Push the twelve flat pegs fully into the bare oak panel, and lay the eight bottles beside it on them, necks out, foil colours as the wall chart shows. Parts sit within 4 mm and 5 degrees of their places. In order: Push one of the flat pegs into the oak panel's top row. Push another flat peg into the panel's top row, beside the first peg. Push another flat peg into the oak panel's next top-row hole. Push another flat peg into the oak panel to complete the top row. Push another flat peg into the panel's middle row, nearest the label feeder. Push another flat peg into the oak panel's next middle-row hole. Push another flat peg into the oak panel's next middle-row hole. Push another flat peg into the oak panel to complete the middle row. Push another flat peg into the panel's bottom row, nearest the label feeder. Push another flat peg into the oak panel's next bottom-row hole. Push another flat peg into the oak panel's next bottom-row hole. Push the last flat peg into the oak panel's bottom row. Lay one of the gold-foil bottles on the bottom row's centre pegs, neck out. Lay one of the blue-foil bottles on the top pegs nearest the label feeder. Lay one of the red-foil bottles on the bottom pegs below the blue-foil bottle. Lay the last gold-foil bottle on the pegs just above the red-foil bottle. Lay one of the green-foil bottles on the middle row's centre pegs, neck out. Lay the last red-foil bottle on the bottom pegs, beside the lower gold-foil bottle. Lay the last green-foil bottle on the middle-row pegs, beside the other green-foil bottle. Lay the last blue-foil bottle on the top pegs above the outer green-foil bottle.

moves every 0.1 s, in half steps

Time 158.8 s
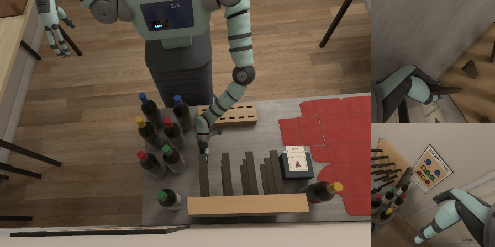C566 R400613363500600500502500400081t513490603i518589604m503590605e355590442 L484762306495472404506404527005t512473605i518456606m503455605e528702385

L498498490
L499498488
hold
L502496500
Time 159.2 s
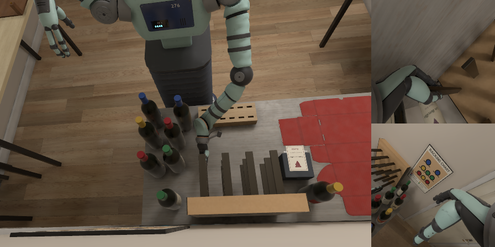C566 R400613363500600500502500400081t513490603i518589604m503590605e355590442 L483762304495472404506404527005t512473605i518456606m503455605e526702385

hold
hold
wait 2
L504492491502502501500t501489497i499506498
L506486480505504503500t502485495i499509496m501503499
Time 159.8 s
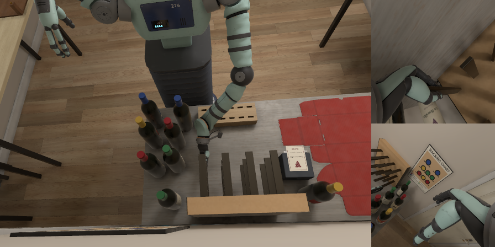C566 R400613363500600500502500400081t513490603i518589604m503590605e355590442 L484762302494474404507404526005t512473605i518456606m503455605e527701384

L505488470504504501500t502483494i499510496
L503494467i499511496
L501496471
L501496477t501489497i498508497m500503499
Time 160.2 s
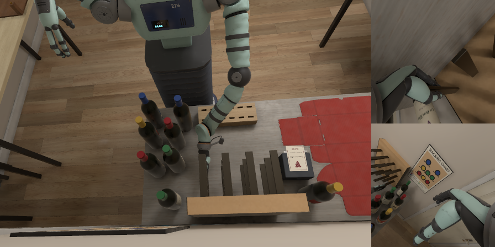C566 R400613363500600500502500400081t513490603i518589604m503590605e355590442 L484761295492475403508403524004t513472605i519456606m504455605e523699382

L503496485t500496499i499502499m500501500
L503496493t500501500i500499500m500499500
L503496495i501494501m500498500
Lt501500499m500497500
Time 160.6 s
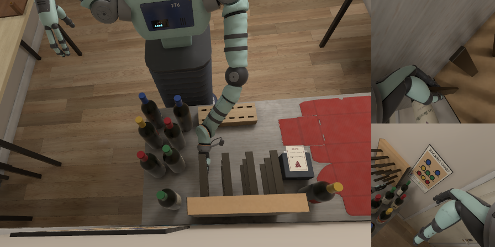C566 R400613363500600500502500400081t513490603i518589604m503590605e355590442 L484761294493475403508403524008t512475605i518455606m504454605e521699382

Lt500501499i500495500m500497500
Lt500505500i500492500m500493500
Lt500509500i501483498m500489500
Lt500506500i500486498
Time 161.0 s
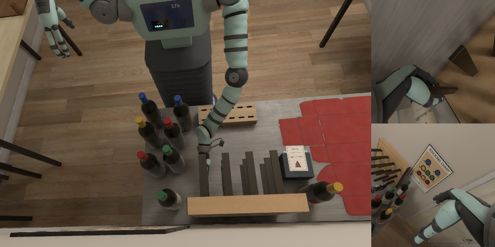C566 R400613363500600500502500400081t513490603i518589604m503590605e355590442 L484761293493475403507403524023t512480604i519445606m504445605e521699382

Lt500502500i499492499
L503494503t500499500i499499500
hold
hold
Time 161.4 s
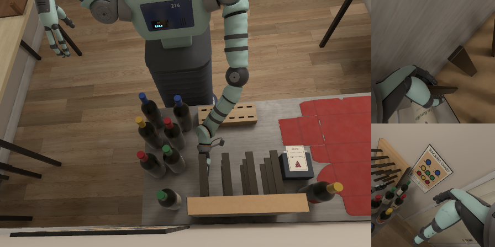C566 R400613363500600500502500400081t513490603i518589604m503590605e355590442 L485761293493475403507403524027t512481604i518441605m504441605e521699382

hold
hold
L500498535t500506500i500494500m500494500e527498500
L500496570t500511500i500489500m500488500e553500506
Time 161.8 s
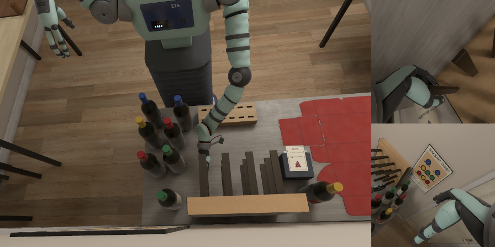C566 R400613363500600500502500400081t513490603i518589604m503590605e355590442 L484761298493476403507403524033t512483604i518438605m504438605e524698382

L504490589t500516500i500484500m500484500e567506515
L510482596499498502500t500518500i500483500m500483500e569508525
L519466582499490513500t501516500i500483500m500482500e566508528
L528448557499482521500t501515499i500487499m500486500e559504525
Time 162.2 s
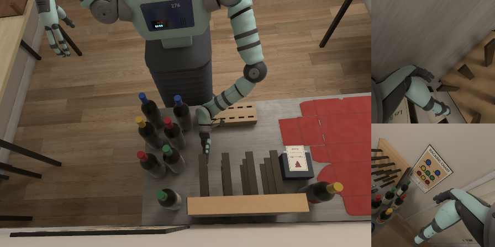C566 R400613363500600500502500400081t513490603i518589604m503590605e355590442 L487756317499476403512404524076t513504605i518415605m504416606e539699386

L528446534500476525500i500493499
L523450519500474527500t500504499
L522448513502476526500
L523444509504476526500
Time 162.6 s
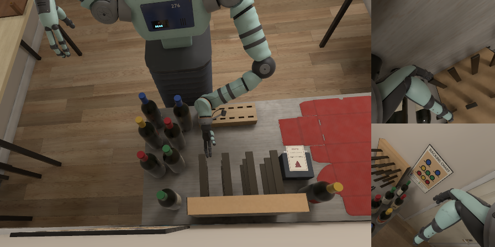C566 R400613363500600500502500400081t513490603i518589604m503590605e356591442 L493745321521481404526407525081t513510603i518412605m504411605e548700391

L518442506506474525500
L513440503506474525500
L510438500508478527500e508494500
L507434494510478526500e504490493
